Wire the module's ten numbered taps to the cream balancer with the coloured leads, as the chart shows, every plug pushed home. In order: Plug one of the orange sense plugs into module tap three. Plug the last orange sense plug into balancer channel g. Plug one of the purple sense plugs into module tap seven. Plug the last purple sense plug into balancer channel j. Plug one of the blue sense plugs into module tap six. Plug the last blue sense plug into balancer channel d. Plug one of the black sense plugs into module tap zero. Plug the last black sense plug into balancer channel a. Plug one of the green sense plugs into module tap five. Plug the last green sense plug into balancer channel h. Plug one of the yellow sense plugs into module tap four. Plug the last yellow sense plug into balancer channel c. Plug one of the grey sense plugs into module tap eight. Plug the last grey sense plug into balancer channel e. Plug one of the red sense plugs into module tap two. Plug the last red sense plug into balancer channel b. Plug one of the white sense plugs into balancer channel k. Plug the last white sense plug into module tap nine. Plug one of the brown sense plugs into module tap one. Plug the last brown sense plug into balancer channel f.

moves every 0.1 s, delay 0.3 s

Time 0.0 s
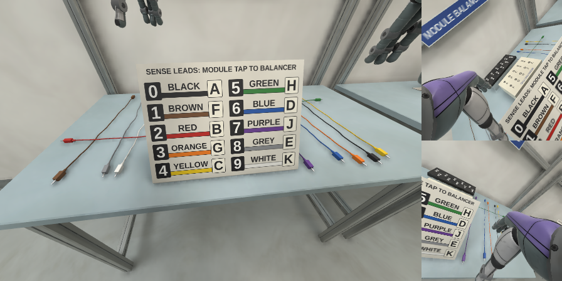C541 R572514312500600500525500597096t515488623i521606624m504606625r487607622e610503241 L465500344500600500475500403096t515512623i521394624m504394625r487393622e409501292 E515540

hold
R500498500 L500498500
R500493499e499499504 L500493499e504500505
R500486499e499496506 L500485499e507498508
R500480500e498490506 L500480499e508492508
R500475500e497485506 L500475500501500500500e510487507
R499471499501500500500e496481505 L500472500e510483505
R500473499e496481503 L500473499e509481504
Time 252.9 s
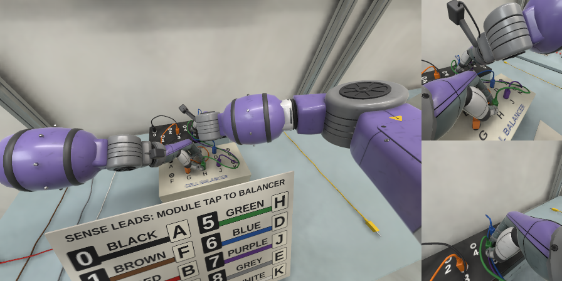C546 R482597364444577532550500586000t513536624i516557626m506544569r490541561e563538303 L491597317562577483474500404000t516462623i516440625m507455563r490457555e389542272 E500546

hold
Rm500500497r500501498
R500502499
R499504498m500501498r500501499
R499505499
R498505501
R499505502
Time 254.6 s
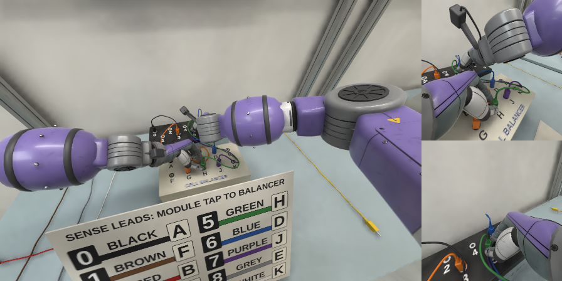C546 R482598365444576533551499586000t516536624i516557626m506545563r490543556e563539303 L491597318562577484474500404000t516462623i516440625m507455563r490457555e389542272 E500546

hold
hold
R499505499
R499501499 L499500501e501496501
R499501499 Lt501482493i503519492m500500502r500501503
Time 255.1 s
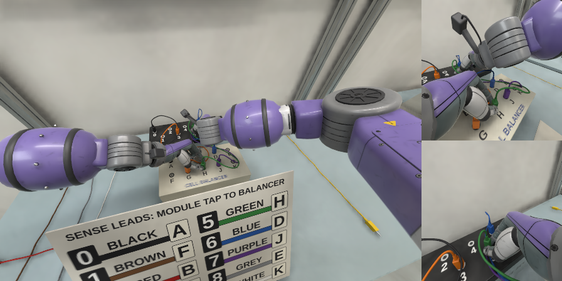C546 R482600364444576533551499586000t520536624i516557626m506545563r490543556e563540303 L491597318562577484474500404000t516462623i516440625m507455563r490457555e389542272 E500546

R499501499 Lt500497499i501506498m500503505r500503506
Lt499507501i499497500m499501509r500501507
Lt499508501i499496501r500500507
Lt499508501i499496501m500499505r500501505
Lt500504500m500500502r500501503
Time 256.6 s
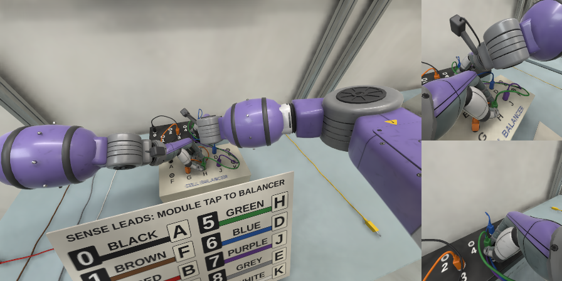C546 R483600364444576533551500586000t519536624i516557626m506545563r490543556e563540303 L492596318562577483474500403002t515465625i515440626m506456574r490460566e389540273 E500546

L500500500t503475489i506530487m500500497r500500497
Lt503472487i506532485m500500497
Lm500500497r500500497
Lm500500497r500500497
Lm500500497
Lm500500497r500500497
hold
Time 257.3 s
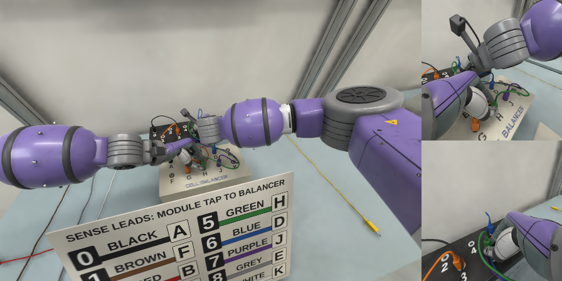C546 R483600364444576533551500586000t519536624i516557626m506545563r490543556e563540303 L492596318562577483474500403000t515463624i516442626m506456571r490460563e389540273 E500546

Lm500500497r500499497
L499500499
L499502498m500500497
L499504498i506532485r500499499
L500504498
L501504499m500499499r500499499
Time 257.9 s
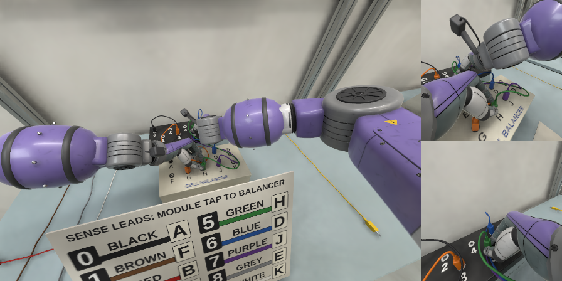C546 R483600364444576533550500586000t519536624i516557626m506545563r490543556e563540303 L492596317562577484474500403000t515463624i516442626m506456565r490459557e389541272 E500546

L500504500
L499504501
L498505501
L497506499
L498508498
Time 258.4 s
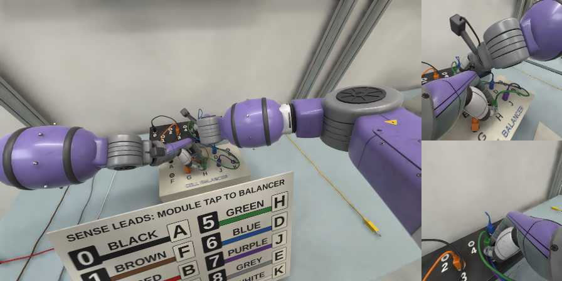C546 R483600364444576533551500586000t519536624i516557626m506545563r490543556e563540303 L492596318562577484474501404000t515463624i516442626m506455563r490457556e389541273 E500546

L499510498
L499513498
L499515498
hold
L499514499
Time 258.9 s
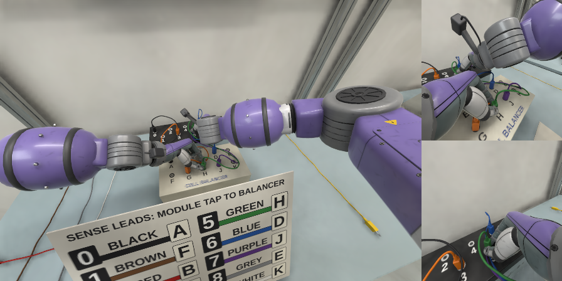C546 R483600364444576533551500586000t519536624i516557626m506545563r490543556e563540303 L492597318563576484473502404000t516463624i516442627m506455563r490457556e389541272 E500546

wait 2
L498512499
L498511499
L499512498
hold
L500513499
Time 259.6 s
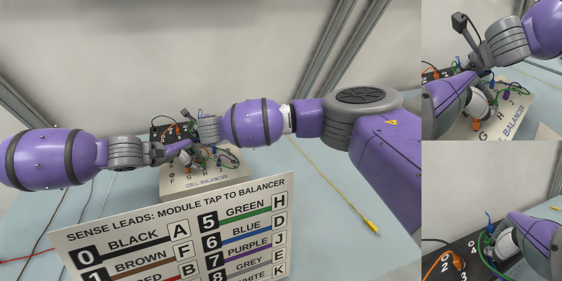C546 R483600364444576533551500586000t519536624i516557626m506545563r490543556e563540303 L492597318563576484473502404000t517463624i516442627m506455563r490457556e389542272 E500546

L500513501
L498513501
L497513501
L496513499
L496513497
L498513498
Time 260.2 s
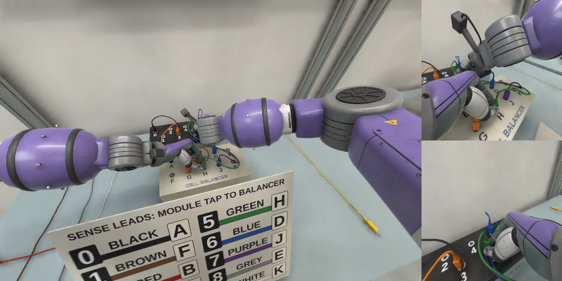C546 R483600364445576533551500586000t519536624i516557626m506545563r490543556e563540303 L492597318563576484473502404000t517463624i516442626m506455563r490457556e389542273 E500546

L499513499
hold
hold
R500502500 L499506500
R500501500 L499500500
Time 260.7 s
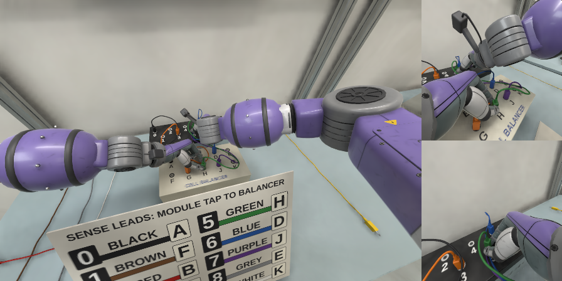C546 R483600364444576533551500586000t519536624i516557626m506545563r490543556e563540303 L492597318563576484473502404000t518463624i516442627m506455563r490457556e389542272 E500546

Rt499520493i504479491m500500502r500500502 L499500500
Rt497506498i501494497m500499506r500498506
Rt496496500i499505499m500500507r500497507
Rt496495500i499507500m500499504r500499506
R500501500t496494500i499507500m500500502r500500505
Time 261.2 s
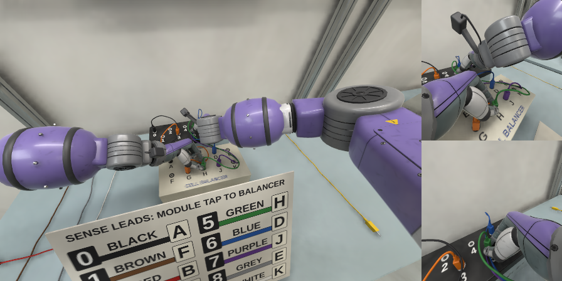C546 R483600364444576532550500586001t518535624i516557626m506545566r490542558e563539303 L492597318562577483474500404000t516463624i516442627m506455563r490457556e389541272 E500546

Ri499507501m500500502r500500503
Rt498496500i499507501m500500502
Ri499507501m500500502
R499498501i499507501m500500502
R498495502t500501501i500502501m500499502
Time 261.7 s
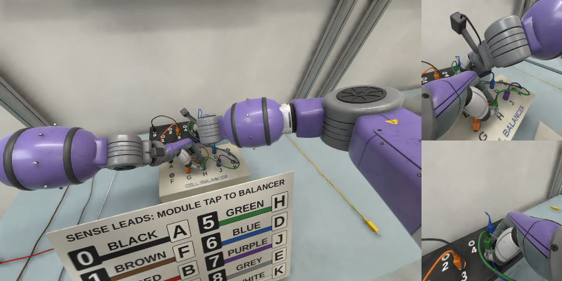C546 R482600364444577532550500586008t515530624i516561625m506544572r490540566e563539303 L492597318562577483474500404000t516463624i516442627m506455563r490457556e389541272 E500546

Rt501504501i500498501
Rt501505500
R499500500t501506500i501495500
Rt500506500i500494500
Ri500494500
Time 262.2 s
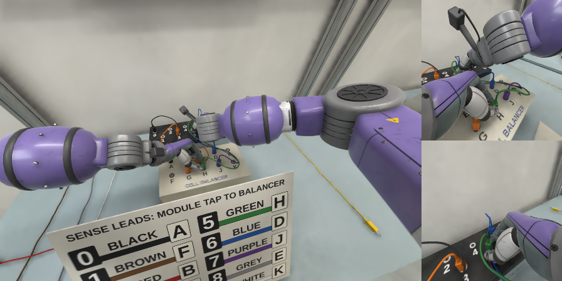C546 R482599364444577532550500586007t514531625i515563626m506543574r490540566e563539303 L492597318562577483474500404000t516463624i516442627m506455563r490457556e389541272 E500546

Rt501507498i501493498
Rt502519493i503481493m500500497r500500498
Rt503529488i505471487r500500497
Rt504531486i506469485m500500497r500500497
Rm500500497r500500497
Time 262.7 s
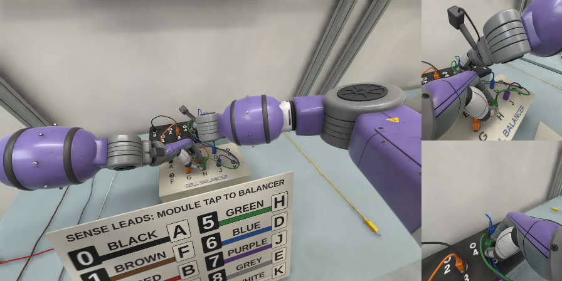C546 R482599364444577532550500586001t515535625i516559626m506543574r490540566e562539303 L492597318562577483474500404000t516463624i516442627m506455563r490457556e389541272 E500546

Rm500500497r500500497
Rm500500497r500500497
hold
Rm500500497r500501497
hold
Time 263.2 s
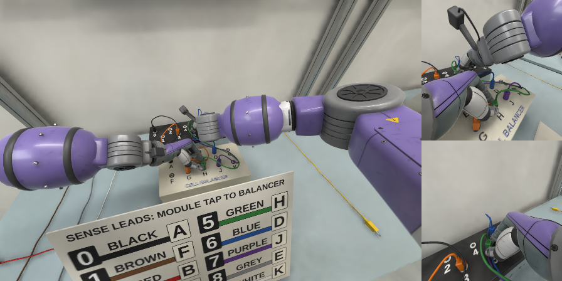C546 R482599364444577532550500586000t514536625i516557626m506543568r490540560e562539303 L492597318562577483474500404000t516463624i516442627m506455563r490457556e389541272 E500546

R500499500
R500497499m500500497r500501498
R500494500
R500492500
R501490500m500501499r500501499
R501491500e501491501
R500490500
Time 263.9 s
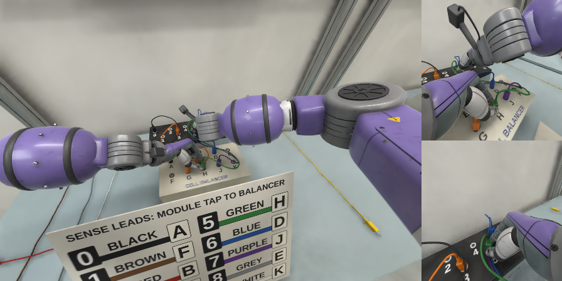C546 R482597364444577532550500586000t513536624i516557626m507544564r490542556e563537303 L492597318562577483474500404000t516463624i516442627m506455563r490457556e389541272 E500546

R499489500
R500487500
R500489500
R500493500
hold
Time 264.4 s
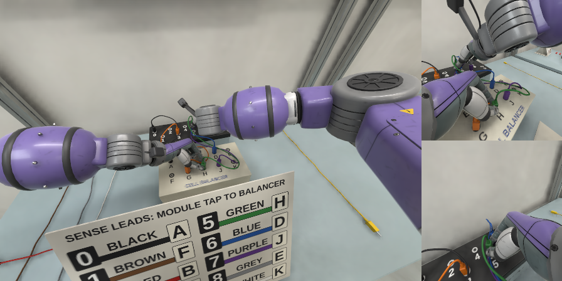C546 R482591364444577532550500586000t512536624i516557626m507545563r490543555e564533303 L492596318562577483474500404000t516463624i516442627m506455563r490457556e389541272 E500546

hold
Rt508528488i505472487
Rt508525490i504475489
Rt508523491i504477490
Rt507521492i504479491
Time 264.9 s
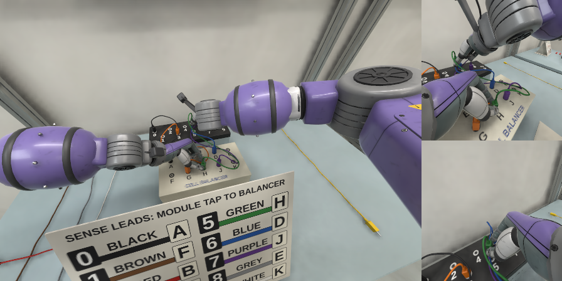C546 R482589364444577532550500586000t512536624i516557626m507545563r490543555e564532303 L492596318562577483474500404000t516463624i516442627m506455563r490457556e389541272 E500546

Rt506520493i503480492
Ri503481492
Rt503519494i503481493
R500501500i503482493
R504505499t503519494
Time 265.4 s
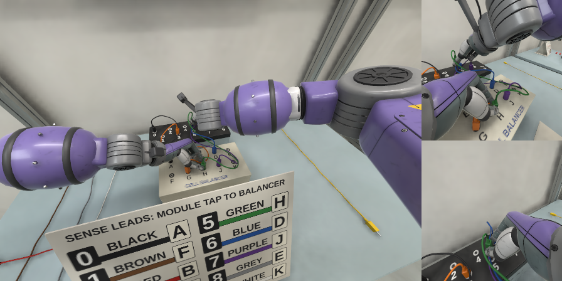C546 R482589364444577532550500586000t515536625i516558626m507545563r490543555e564532303 L492596318562577483474500404000t516463624i516442627m506455563r490457556e389541272 E500546

R507510499
R506513499t503518494
R502513499
R500509500
R499504500
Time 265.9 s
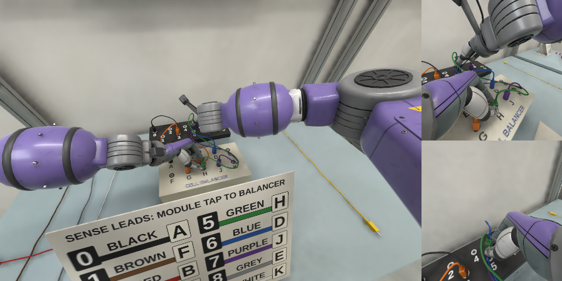C546 R484591364444577532550500586001t515536625i516558626m507545563r490543555e565533303 L492596318562577483474500404000t516463624i516442627m506455563r490457556e389541272 E500546

hold
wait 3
R500501500
R500502500
Rt502518494i503482494
R500502500
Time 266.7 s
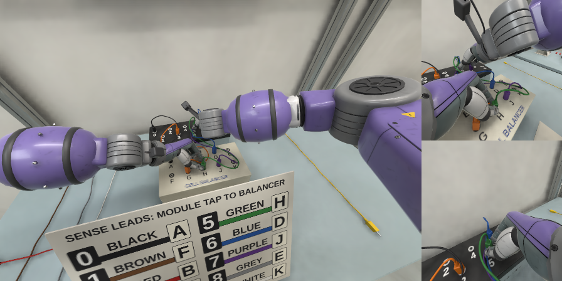C546 R484595364444577532550500586001t515536625i516558626m507545563r490543555e565535302 L492596318562577483474500404000t516463624i516442627m506455563r490457556e389541272 E500546

hold
R500502500
R499502500
R499502500
R500502500
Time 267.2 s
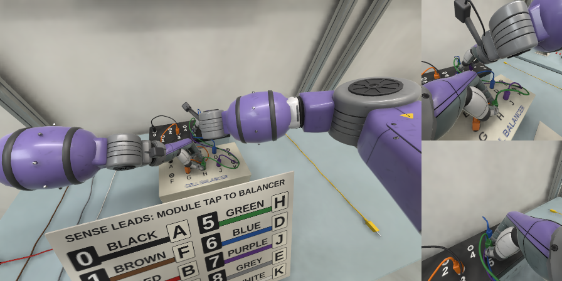C546 R484596364444577532550500586001t514536625i516558627m507545563r490543555e565536302 L492596318562577483474500404000t516463624i516442627m506455563r490457556e389541272 E500546

R500502500
R500502500
R499500500 L500500500500500500500
hold
hold
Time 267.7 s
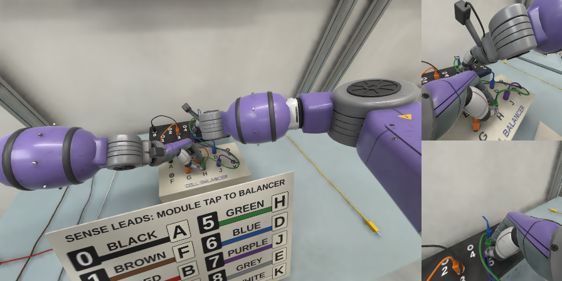C546 R484596364444576532550500586001t515536625i516558627m507545563r490543555e565537302 L492596318562577483474500404000t516463624i516442627m506455563r490457556e389541272 E500546

hold
hold
R500500500
hold
R500499499t501517494i503482493
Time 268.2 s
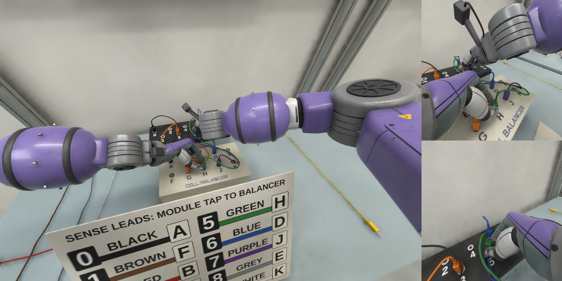C546 R484596364444577532550500586001t514536625i516558627m507545563r490543555e565536302 L492596318562577483474501404000t516463624i516442627m506455563r490457556e389541272 E500546

R498499499
R495499500
R490500502
R484500502
R481500502
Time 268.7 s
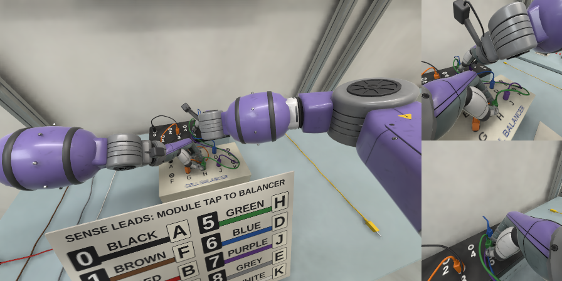C546 R484596364444577532550500586000t513536625i516558626m507545563r490543555e565536302 L492596318562577483474501404000t516463624i516442627m506455563r490457556e389541272 E500546

R481500502
R485500502t505518494
R492500501
R502500500501500500500
R511498499
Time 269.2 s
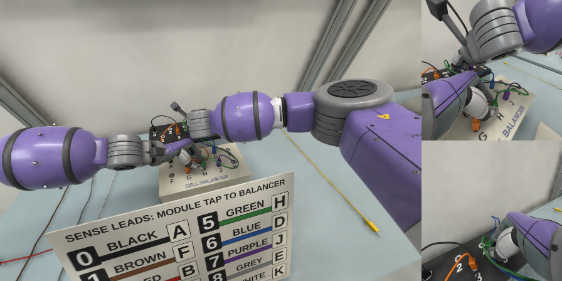C546 R476596365444577532550500586000t512536625i516558626m507545563r490543555e558537304 L492596318562577483474501404000t516463624i516442627m506455563r490457556e389541272 E500546

R516495498
R518492498
R514489498
R507487499
R501488500
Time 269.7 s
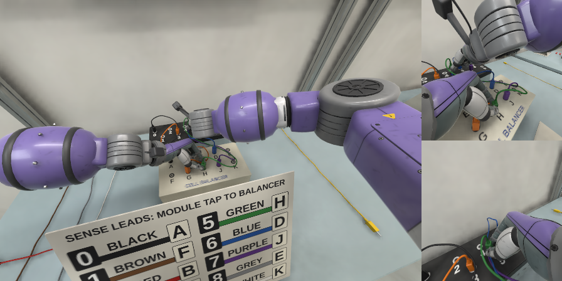C546 R479595364444576533550499586000t513536625i516558626m507545563r490543555e560537303 L492596318562577483474501404000t516463624i516442627m506455563r490457556e389541272 E500546

hold
R500499500
hold
hold
R500506500
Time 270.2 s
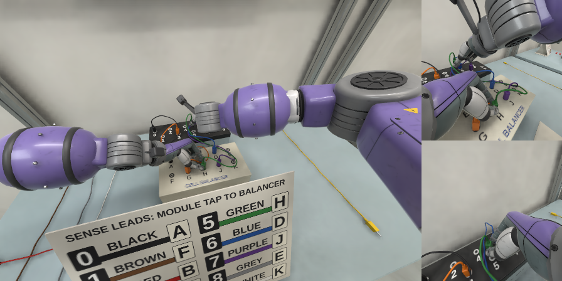C546 R482590364444576533550500586000t513536625i516558626m507545563r490543555e564534303 L492596318562577483474501404000t516463624i516442627m506455563r490457556e389541272 E500546

R501513501
R501514500
R500511500
R500508500
R500507500
R500506500t506518494
